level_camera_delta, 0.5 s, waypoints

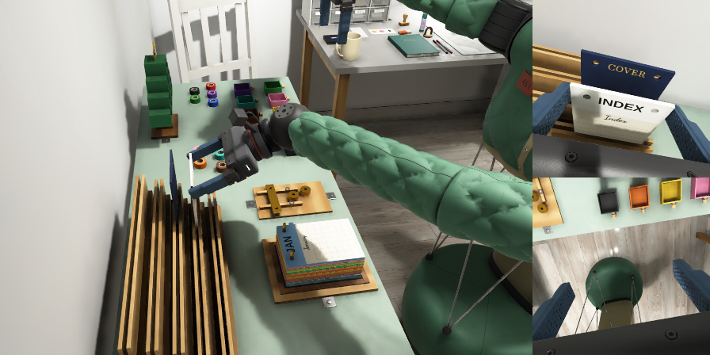R 159 371 1025, 0 100 0, -24 0 97, 110. L -133 529 678, -89 42 -15, -17 0 99, 104. Camera 684, 1 62 78, 100 -1 0

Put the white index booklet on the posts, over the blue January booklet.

R500500500500500500500 L508386495503500482496
